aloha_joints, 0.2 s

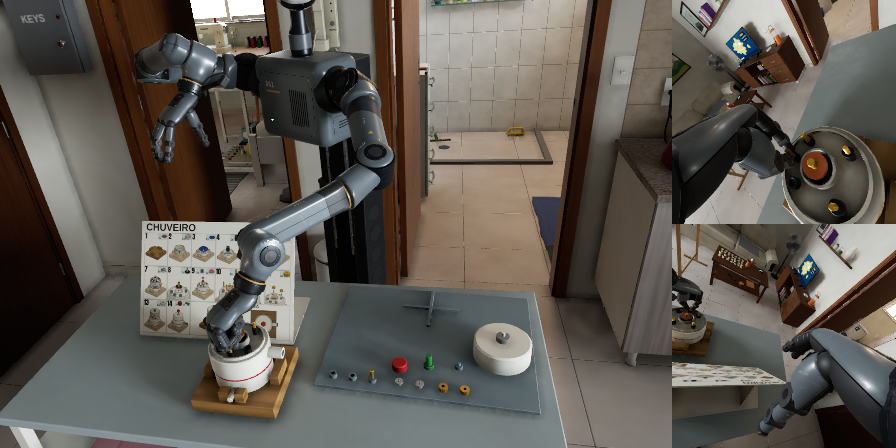R joints 93 48 -59 104 -111 94 -108, 505 24 1291, 0 0 -100, 100 0 0, 96, tips 17 -13 122, 29 106 123, 6 107 125, -18 107 121. L joints 42 55 -46 70 63 -43 11, 713 381 995, 2 0 -100, -99 15 -2, 0, tips 16 -38 123, 24 -55 125, 6 -45 63, -14 -43 57. Torso joints 805. Camera 1138 1142 1717, -63 -61 -48, -66 74 -8
[0.737, 0.964, -0.796, 1.218, 1.095, -0.758, 0.193, 0.00, 0.016, -0.038, 0.123, 0.024, -0.055, 0.125, 0.006, -0.045, 0.063, -0.014, -0.043, 0.057, 1.615, 0.831, -1.029, 1.807, -1.943, 1.644, -1.879, 1.00, 0.017, -0.013, 0.122, 0.029, 0.106, 0.123, 0.006, 0.107, 0.125, -0.018, 0.107, 0.121, 0.805]

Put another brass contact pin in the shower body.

[0.737, 0.957, -0.798, 1.207, 1.094, -0.753, 0.189, 0.00, 0.020, -0.047, 0.120, 0.023, -0.046, 0.120, 0.006, -0.045, 0.063, -0.013, -0.043, 0.057, 1.615, 0.831, -1.029, 1.806, -1.943, 1.644, -1.880, 1.00, 0.017, -0.013, 0.122, 0.029, 0.106, 0.124, 0.006, 0.107, 0.125, -0.018, 0.107, 0.121, 0.805]
